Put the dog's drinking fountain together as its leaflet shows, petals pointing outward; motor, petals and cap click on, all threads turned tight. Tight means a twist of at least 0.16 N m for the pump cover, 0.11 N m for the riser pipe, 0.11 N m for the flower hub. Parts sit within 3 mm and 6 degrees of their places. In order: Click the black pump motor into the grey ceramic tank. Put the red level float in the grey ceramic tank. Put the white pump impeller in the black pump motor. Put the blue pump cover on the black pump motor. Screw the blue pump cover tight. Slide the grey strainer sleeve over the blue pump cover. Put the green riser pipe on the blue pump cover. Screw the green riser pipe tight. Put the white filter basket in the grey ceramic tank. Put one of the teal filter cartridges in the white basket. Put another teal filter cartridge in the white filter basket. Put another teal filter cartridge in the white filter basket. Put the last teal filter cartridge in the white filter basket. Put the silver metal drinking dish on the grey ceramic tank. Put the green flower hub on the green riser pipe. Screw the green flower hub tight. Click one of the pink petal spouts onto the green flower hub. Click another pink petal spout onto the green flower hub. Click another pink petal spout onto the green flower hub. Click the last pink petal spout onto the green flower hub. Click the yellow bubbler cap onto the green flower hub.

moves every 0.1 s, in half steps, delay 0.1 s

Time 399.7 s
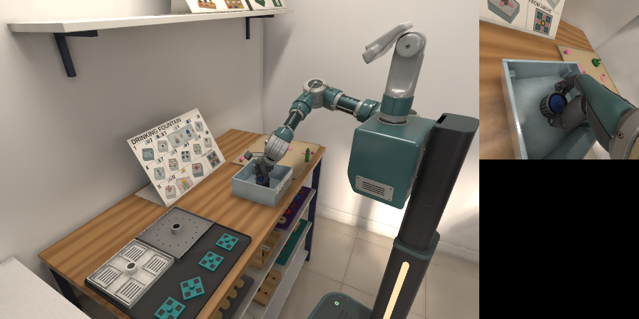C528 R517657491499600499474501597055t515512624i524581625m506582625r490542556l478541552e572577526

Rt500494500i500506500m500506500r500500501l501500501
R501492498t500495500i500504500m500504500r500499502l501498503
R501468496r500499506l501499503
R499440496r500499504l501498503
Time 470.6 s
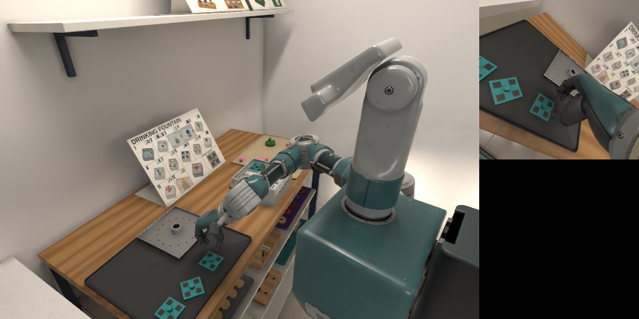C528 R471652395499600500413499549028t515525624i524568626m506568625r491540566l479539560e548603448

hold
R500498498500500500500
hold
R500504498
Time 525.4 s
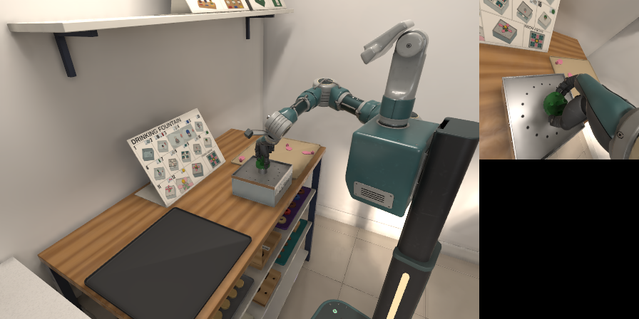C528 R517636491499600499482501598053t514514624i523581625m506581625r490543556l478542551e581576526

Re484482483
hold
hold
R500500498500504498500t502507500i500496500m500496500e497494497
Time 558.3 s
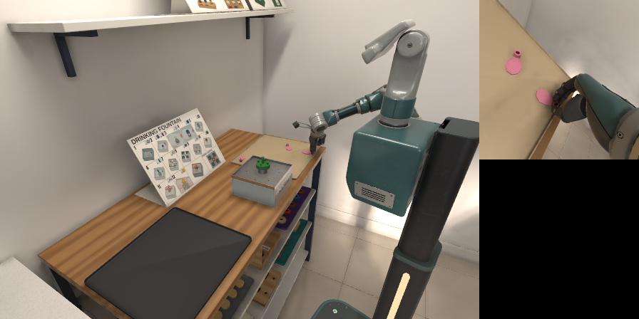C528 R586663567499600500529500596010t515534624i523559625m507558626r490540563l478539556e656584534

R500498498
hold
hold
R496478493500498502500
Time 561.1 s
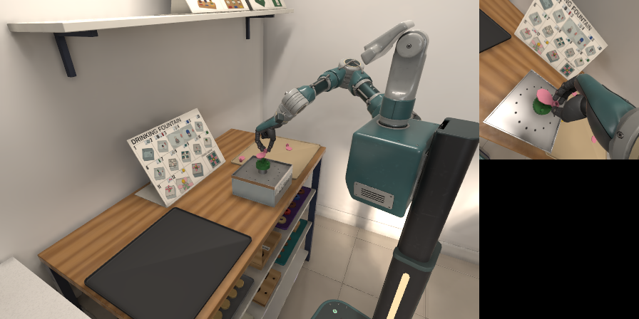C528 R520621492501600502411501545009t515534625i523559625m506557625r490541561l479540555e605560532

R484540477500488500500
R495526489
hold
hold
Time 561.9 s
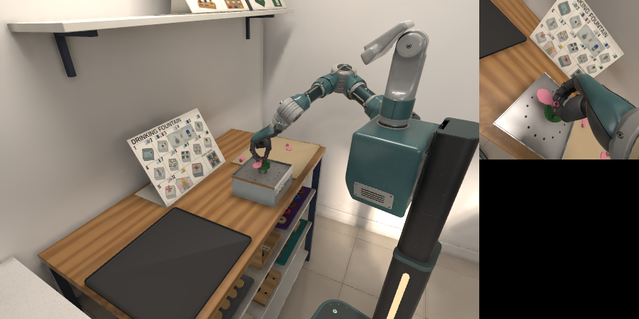C528 R515629486502600501406502533009t515534625i523559625m506557625r490541561l479540555e599564532

R501514496
R501512496
R501508496
hold
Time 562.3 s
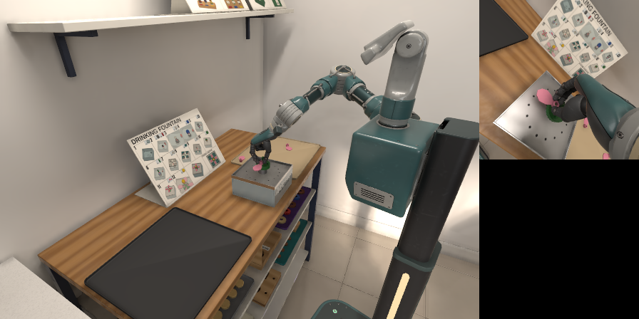C528 R515631486503600500406502533009t515534625i523559625m506557625r490541561l479540555e598566532

hold
hold
R500502498498500499500
R500504498
R500504498498500499500
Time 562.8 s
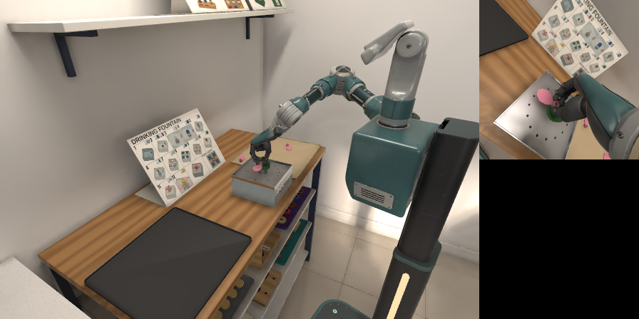C528 R515632486503600500406503533009t515534625i523559625m506557625r490541561l479540555e598566532

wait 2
Rt499504499i500499500m500497499
R501498498t500501500m500499500
Rt500499500i500501500m500501500
Rt500499500i500502500m500501500
Rt500498500i500502500m500502500
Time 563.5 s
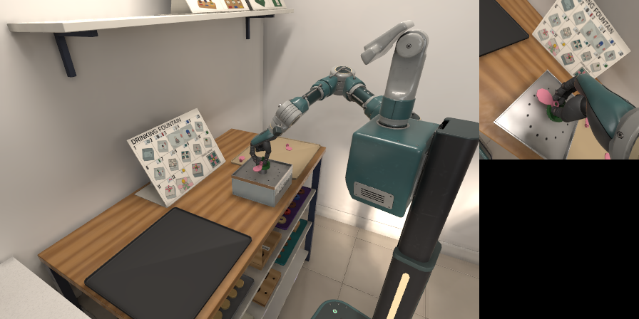C528 R515632486504600499406504533011t515533625i523559625m506558625r490541561l479540555e599566533

Rt500497500i500503500m500503500
Rt500496500i500503500m500504500
Rr500500501l500500501
Rt500499499m500502500r500500502l500500502
R499490496
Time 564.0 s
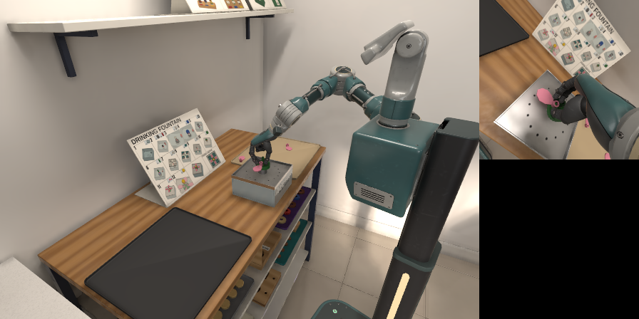C528 R515632486504600499406504533019t515529625i523563625m506563625r490541561l479540555e599566533

R499480496t500504500i500499500m500499500r500499504l500499504
R500480498t500505500i500495500m500495500l500499503
R500488498t500505500
Rt500506500i500495500m500495500
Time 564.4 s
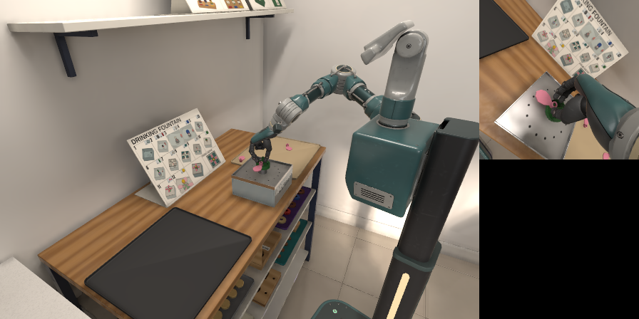C528 R515630486504600499406504533017t515531625i523563625m506562625r490540565l479540559e599565532

Ri500495500m500495500
Rt500505500i500495500m500495500
Rt500505500i500494500m500495500
Rt500505500i500495500m500496500
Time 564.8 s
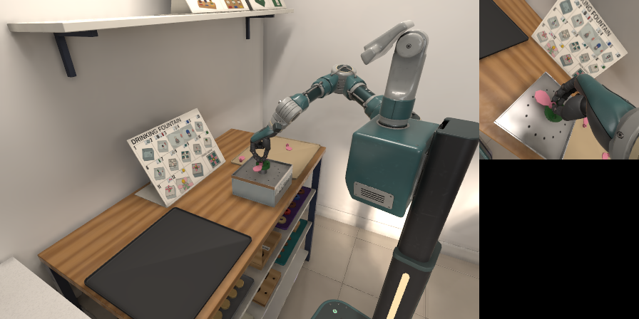C528 R515629486504600499406504533002t515538625i524555626m506555626r490540566l479539560e599565532

R501506498t500507498i499496499m500496499
R501514498t502519492i498490496m500491495r500501498l500500498e500504502
R501520498t503527487i496486493m499487492r500500497l501500497e501508504
R500522498t502519492i497490496m499491495r500500497e499510502
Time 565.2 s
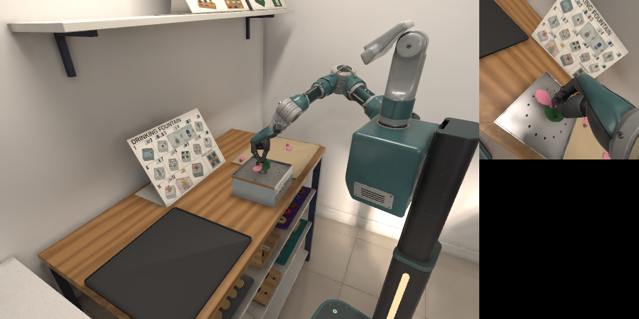C528 R515630486504600499406504533000t515543624i524551625m506551625r490540565l479539559e599565532

R501532498t501509496i499496498m499496498r500500497l501501497e497518505
R504540501t502514494i500493497m499493497r500500497e495520503
R504542501t504527486i497487494m499487493r500500497l500500498e495518503
Rt505534481i496484492m498484490r500500497l500500498
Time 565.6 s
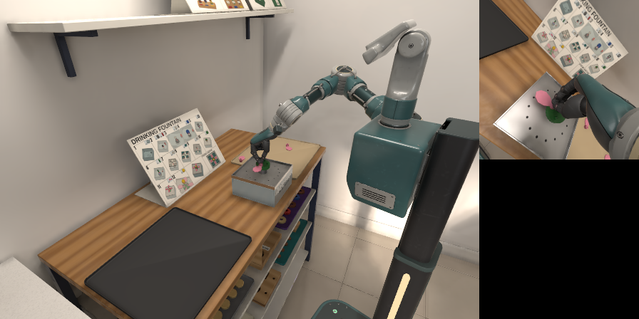C528 R514631486502600499405502533000t515544623i523549625m506550624r490540561l479540555e599566533

Ri496483492l500500498
Rr500501498l500501498
Rt505532482i496484492m499487492l500501498
R506524499t504527486i497488494m499490494r499501499
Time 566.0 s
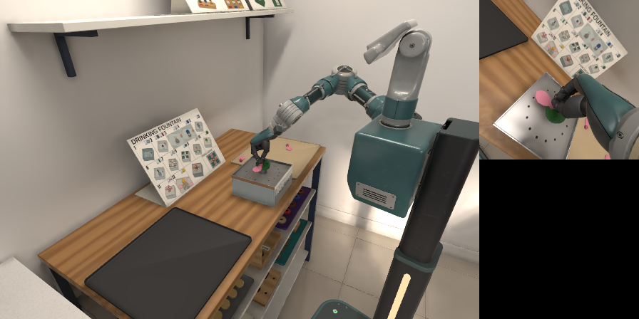C528 R514631486501600499405501533000t515545623i523548625m506547623r491540558l479540553e599566533

R505502497r499501499
R505476495t505532481i494488493m499486491r499501499
R505452497500502500500t504528483i493488494m500487492r500501499l500501500
R508452508500510502500t503519489i495492496m500492495r500501501l500500501
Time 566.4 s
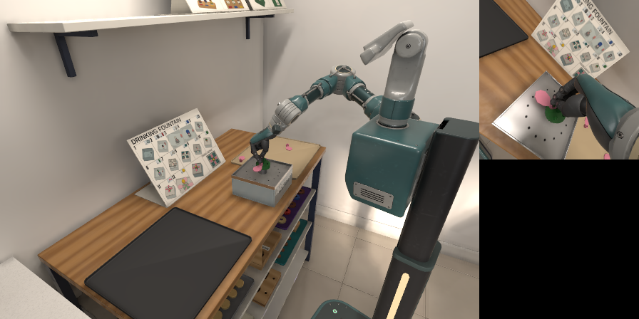C528 R514630487504600498406504533000t516553620i525546624m505546623r490542557l478541552e599565532

R507472523502522500500t501496500i498504500m501510502r500500502l501498503e512478497
R504492536502530500500t499476505i499517502m501518505r500500505l500499504
R506506542502536500500t499471506i500518502m501523506r500499504l500498506
R508516545502538500500i501515501
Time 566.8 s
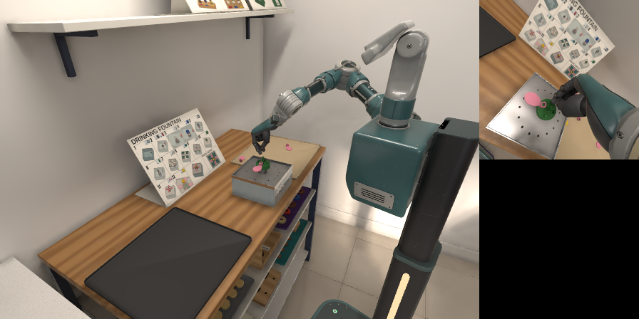C528 R516623491503600499411503545000t516555618i524550624m505543618r490542559l479540554e602561532

R508522545502538500500t499473507i501512502m501522509r500500502l501499503
R508524545502538501500i499504500m501508502r500500502l501500502
R508524545502538501500m500503500r500500502e499506502
R508524545502538500500r500500502
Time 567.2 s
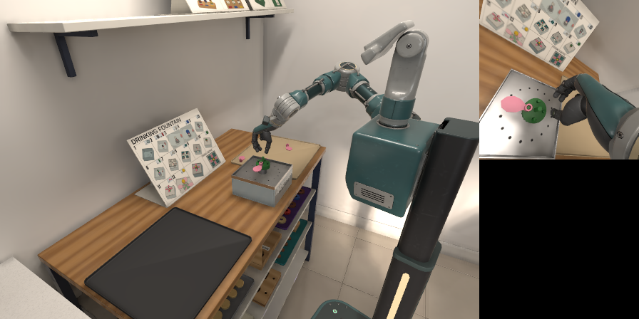C528 R517627502502600498427503568024t515527625i525566626m506566626r490541563l479539559e602563533

R508524545502538500500
R508526545502538500500r500499501
R508526545502538500500r500499501
R508524545502538500500
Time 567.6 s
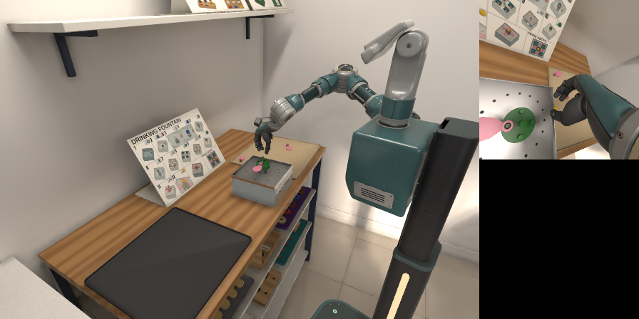C528 R519632511502600498446502584026t515526625i524567625m506567625r490541565l479539560e601565533

R508524545502538501500e492510500
R508524545502538501500
R508522545502538500500
R508524545502538500500
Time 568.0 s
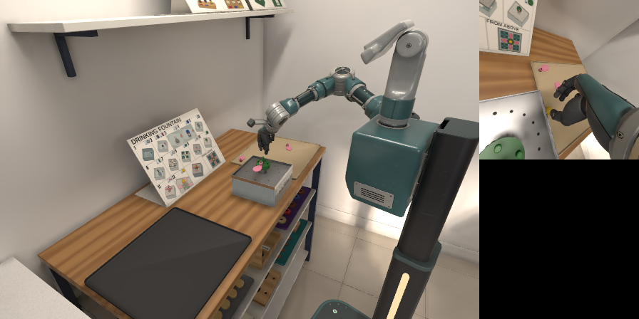C528 R520637521501600499472501596026t515526625i524567625m506567625r490540566l479539560e599567533

R508526545502538500500
R508526545502538500500
R508524545502538501500
R508524545502538501500e485516497
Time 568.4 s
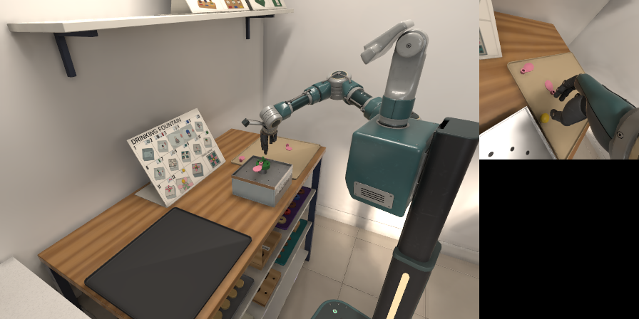C528 R522643533501600499503501600026t515526625i524567625m506567625r490540566l479539560e597572533

R508524545500538502500
R508526545500538500500
R510528545500536500500
R507528537502532501500
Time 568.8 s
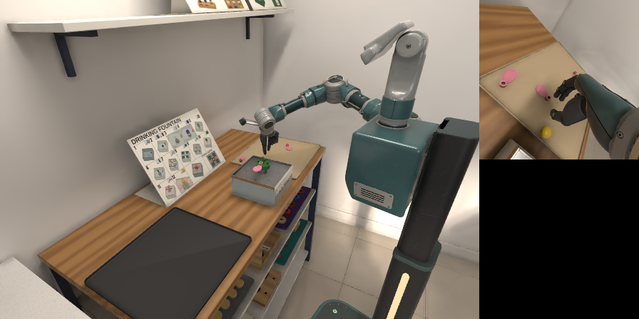C528 R524649543500600499531501595026t515526625i524567625m506567625r490540566l479539560e595576533

R505526530502526501500
R504520516502516500500
hold
R501500498500500500500
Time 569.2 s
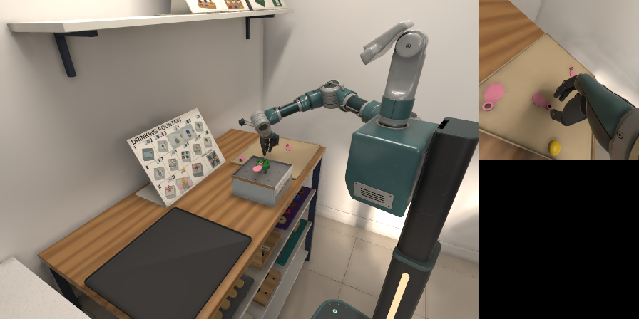C528 R525655550499600500548501587026t515526625i524567625m506567625r490540566l479539560e592581533

hold
hold
R500508498
R499520496500498500500
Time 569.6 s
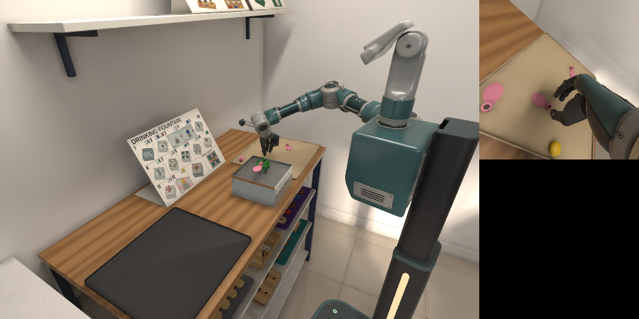C528 R525655550499600500549501587026t515526625i524567625m506567625r490540566l479539560e592581533

R499528496
R501528498t500502500i500499500m500499500
R501526498t500506500i500495500m500496500e493510497
R501522496m500496500
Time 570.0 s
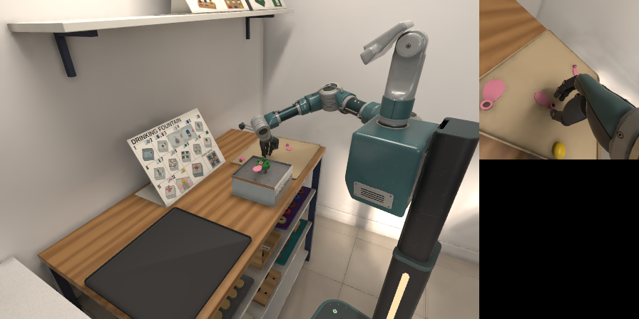C528 R525660550499600499548501588025t515527625i524567625m506567625r490540566l479539560e592584533

R499514496t500505500i500495500m500495500
Rt500505500i500495500m500495500
Rt500505500i500495500m500495500
Rt500505500i500495500m500495500
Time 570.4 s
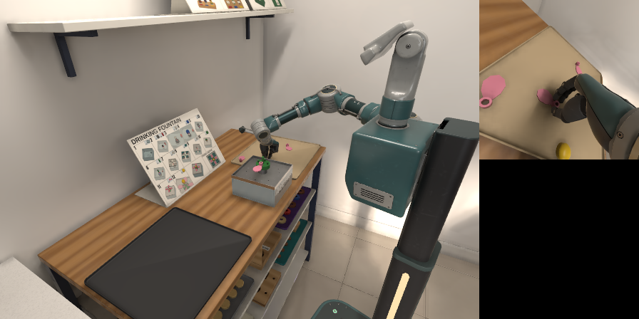C528 R525664550499600499548501588012t515533625i524560626m506561625r490540566l479539560e591585532

Rt500502500i500499500m500499500
Rt500506498i500498499m500499499r500500499l500500498
Rr500500497
Rt500507498i499496499m500496499l501500497
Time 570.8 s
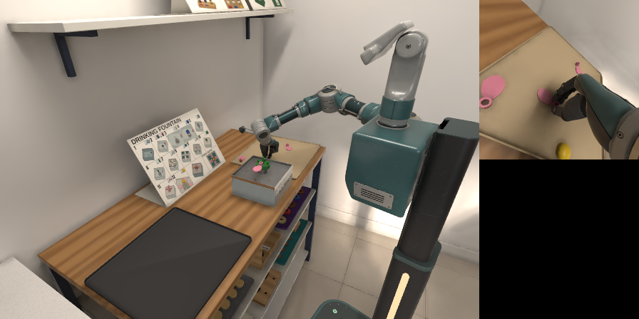C528 R525663550499600499548501588009t515535625i524558626m506560626r490540565l479539559e591585532

Rr500500497
hold
Rm500496498r500501498l500501499
R499480494
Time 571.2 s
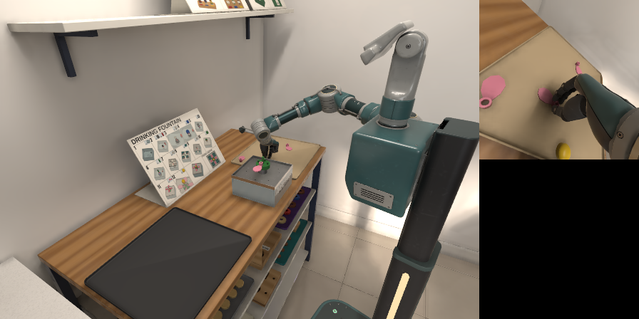C528 R525663550499600499548501588008t515535625i524558626m506559626r490540562l479539557e591585532

R497452488500498500500
R493430471500496500500
R489424445500494500500e499456494
R483428428500492500500
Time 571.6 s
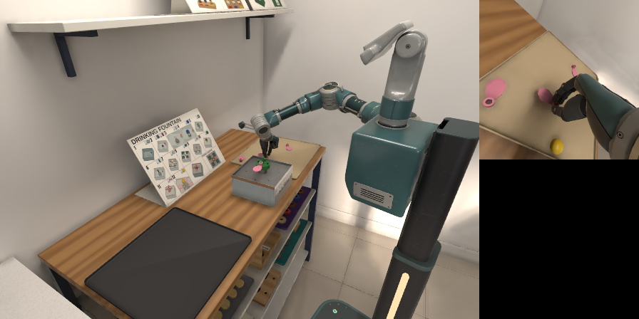C528 R524655548499600499547501588008t515535625i524557626m506559625r490541561l479540556e592581533

R481434416500490498500
R480442412500490498500
R479446408500488500500e472462478
R478448406498488500500e466444467
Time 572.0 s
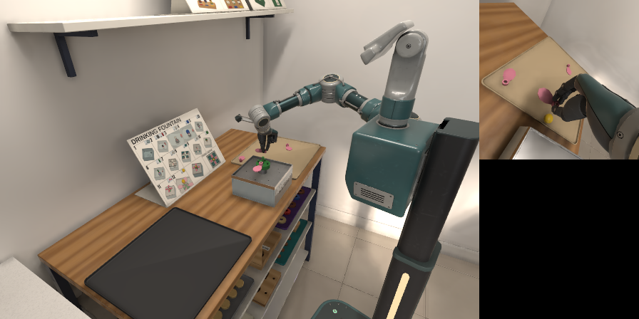C528 R520641531500600500540501591008t515535625i524557626m506558625r490541561l479540556e588573530

R478450406498488499500e461434458
R480452406500490498500e460442454
R480454404500490500500e463440449
R479462408498490500500e465450448
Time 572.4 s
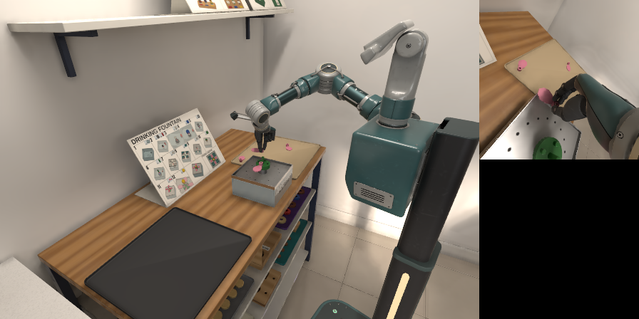C528 R517632515500600499533501594008t515535625i524557626m506558625r490541561l479540556e581560521

R480470414498490500500e467468456
R485492436500492498500
R491512461500494500500
R496518482
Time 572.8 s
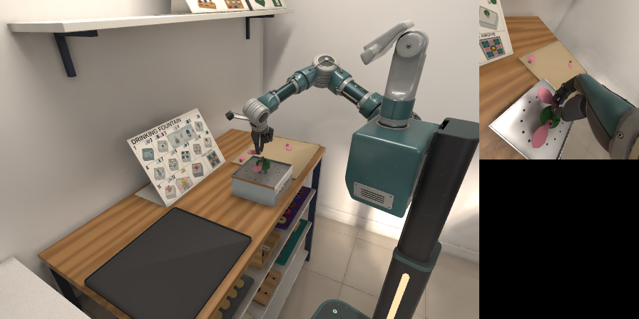C528 R513625495500600499526501597008t515535625i524557626m506558625r490541561l479540556e573553512

R500508492
hold
hold
R500506498498498499500
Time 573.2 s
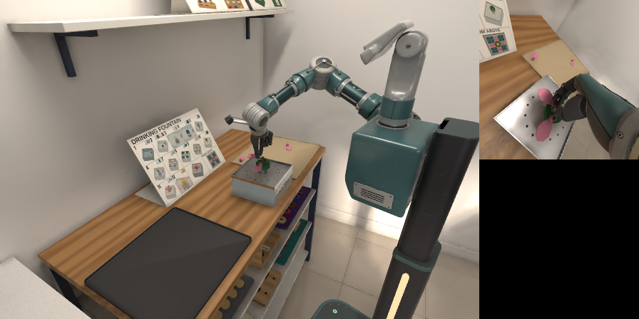C528 R512628493500600499525501597008t515535625i524557626m506558625r490541561l479540556e572554512

R500514498
R501520498
R501518498
hold
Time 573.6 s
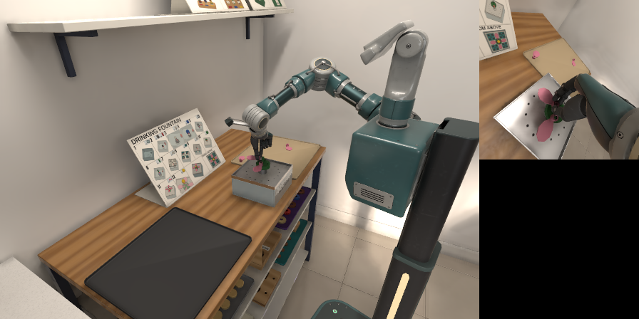C528 R512630493501600497524502597008t515535625i524557626m506558625r490541561l479540556e572555512

R501504496
hold
hold
R500502498
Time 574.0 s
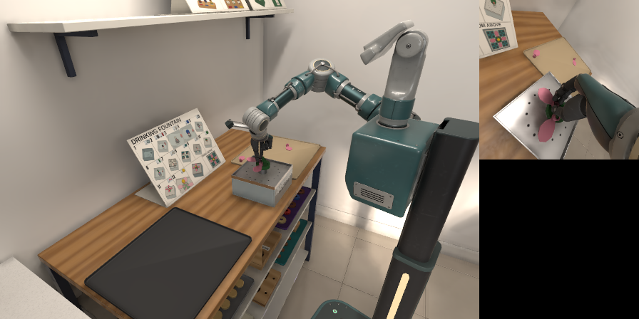C528 R512632493501600498524502597008t515535625i524557626m506558625r490541561l479540556e571556512

R500504498500498500500
hold
hold
hold
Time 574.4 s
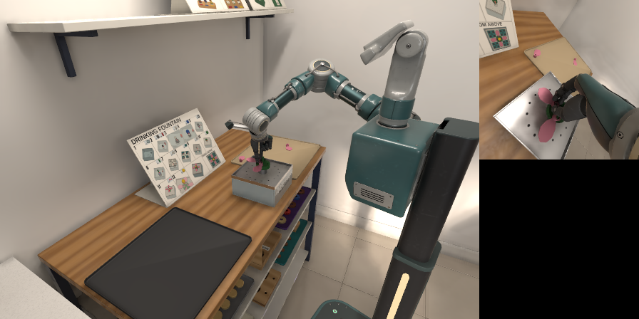C528 R512632493501600497523502597008t515535625i524557626m506559625r490541561l479540556e571557512

Rt500503499i500498499m500498499
R500498498t499500500i500499500m500499500
Rt500499500i500501500m500501500
Rt500499500i500502500m500502500
R501498496t500498500i500503500m500503500
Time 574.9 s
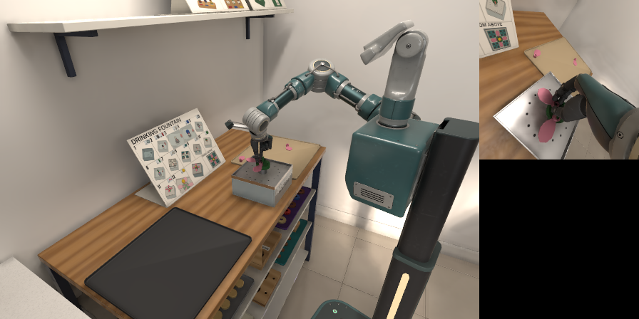C528 R512632493501600497523502597010t515534625i524558626m506559626r490541561l479540556e571557512

Rt500497500i500503500m500503500
Rt500496500i500505500m500504500r500500502l500500501
Rm500502500l500500502
Rr500500502l500499502
